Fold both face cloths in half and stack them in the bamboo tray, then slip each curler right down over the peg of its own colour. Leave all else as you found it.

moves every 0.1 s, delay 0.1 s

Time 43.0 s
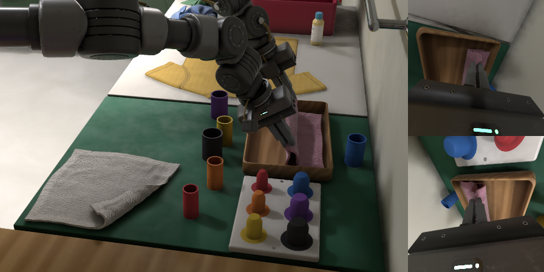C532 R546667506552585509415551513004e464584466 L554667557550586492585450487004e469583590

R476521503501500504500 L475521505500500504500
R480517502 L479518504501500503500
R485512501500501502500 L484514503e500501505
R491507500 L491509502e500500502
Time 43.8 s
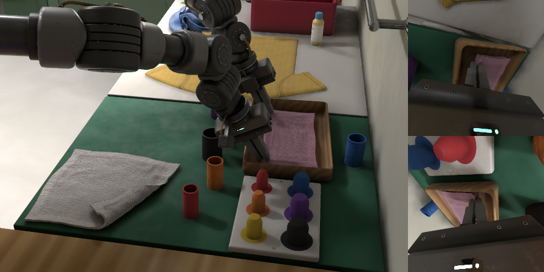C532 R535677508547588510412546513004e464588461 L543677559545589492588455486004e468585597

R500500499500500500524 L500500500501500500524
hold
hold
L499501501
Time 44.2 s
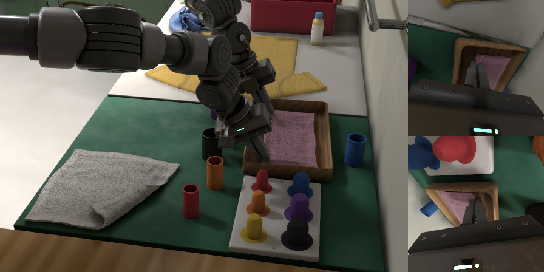C532 R535677508547588510412546513009e464588461 L543677559545589493588455486010e468585597

hold
hold
R499496500 L499497499
R498490500500500501500 L498491498500500501500
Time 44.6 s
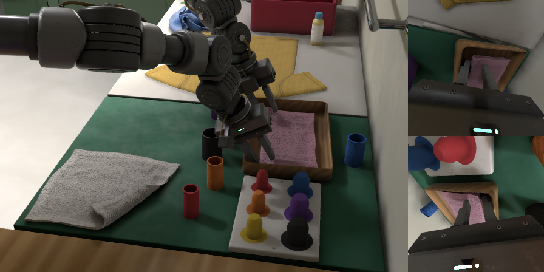C532 R535677508547588510412546513028e464588461 L543677560545589493588455486028e468585597

R494479498501500502500 L495479497500500502500
R489467497501500503500 L491467495500500503500
R480464493501501505500 L483463490501500505500
R468470490501501506500 L472470483501500506500
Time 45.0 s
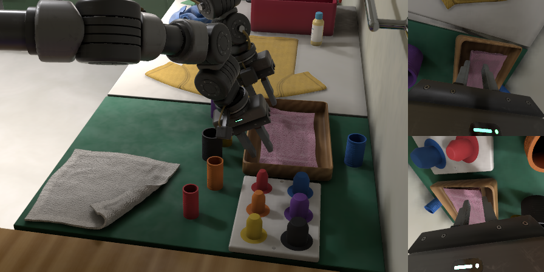C532 R533669507545589511411543514028e465581457 L541670559543590493589457486028e468579598

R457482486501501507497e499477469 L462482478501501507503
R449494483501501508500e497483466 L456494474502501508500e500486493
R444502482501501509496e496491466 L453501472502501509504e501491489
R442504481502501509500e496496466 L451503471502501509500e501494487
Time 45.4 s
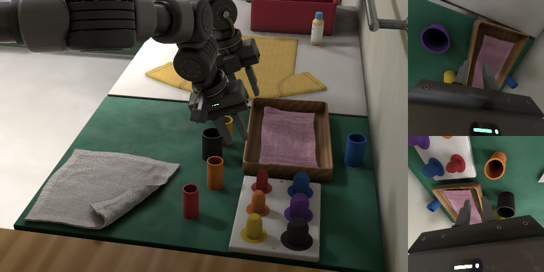C532 R517661502537592511408535516025e464572445 L527661551534594495593465485031e468571598

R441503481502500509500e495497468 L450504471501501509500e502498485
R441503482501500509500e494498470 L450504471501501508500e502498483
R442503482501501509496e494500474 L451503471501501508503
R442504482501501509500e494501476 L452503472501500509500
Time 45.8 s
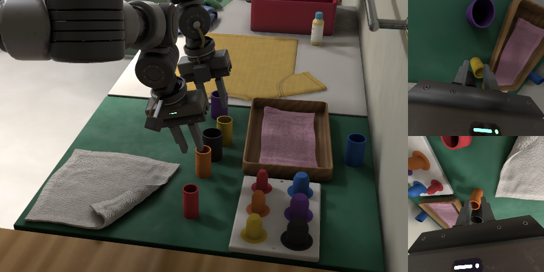C532 R493662495527595513404524517023e462570432 L506662539523597496596477483032e468569592

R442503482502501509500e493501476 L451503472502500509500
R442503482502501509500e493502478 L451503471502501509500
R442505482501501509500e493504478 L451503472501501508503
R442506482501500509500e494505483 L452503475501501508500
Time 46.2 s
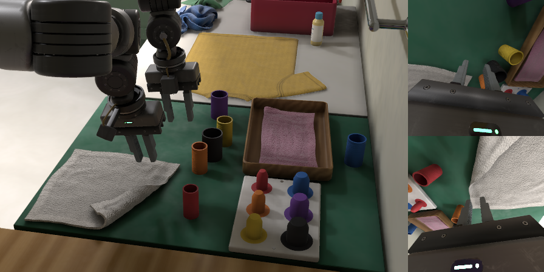C532 R470663488516598515403513519019e459571422 L486664528512599499598488482035e469570583

R443511482501500508497 L453506481501501507500e499499478
R446515484501501506500 L456507487501501505500e498495479
R452522485500501505500 L461510493501500504500
R464523488500500503500 L470507495500500503500
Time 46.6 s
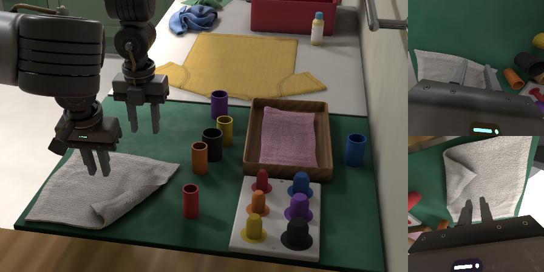C532 R447667481506598517402503520016e457575415 L467666520503600500598498480038e468570574

R480524491500500502500 L481506497
R495524493 L491504497
R511518489 L497502497
R523510482 L500502497
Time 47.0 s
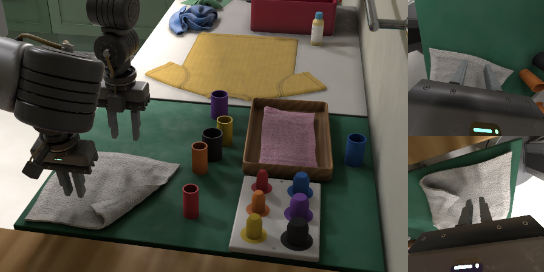C532 R438677477503598517402500520016e456585412 L458668518500600500598500480038e468572571

R531502476 L500502497
R535498472 L499502496
R536495471 L499503495
R536493472 L500503495
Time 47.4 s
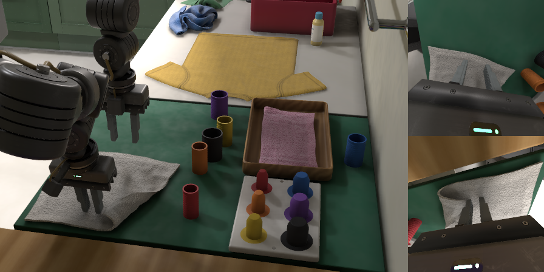C532 R449679468503599517402499520016e449586401 L458669517500600500598500480038e468573570

R527489477e489484484 L500504495
R514483486e493483490 L499504494
R497481496500500500509e496486495 L498504494
R481485504e499492498 L498504493
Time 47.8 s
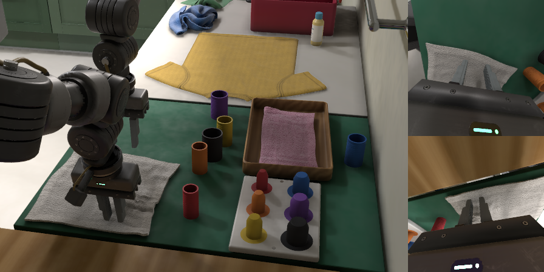C532 R460675458503598517402499520016e444580393 L458671514500600500598500480038e468574567

R472496507500500500517e501500500 L499507494
R470509508e503509504 L499512494
R475518507 L500515496
R486518505 L500515498
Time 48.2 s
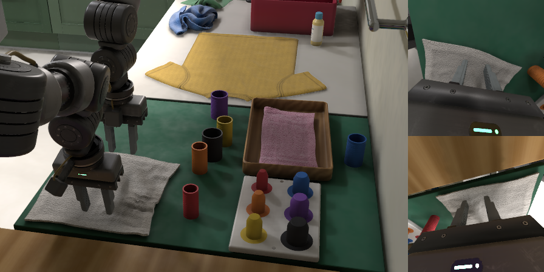C532 R450673461503598517402500520037e444579393 L457674512500600500598500480038e467577564

R495513502 L500512500
R499506500
L500501500
R500500500
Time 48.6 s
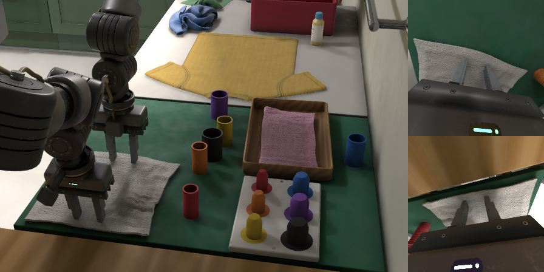C532 R447678462503598517402499520037e444584394 L457679511500600500598500480038e467581563

hold
hold
R501500501 L500501501
R501501503500500499500 L501501503
R501501504 L501501504500501500500
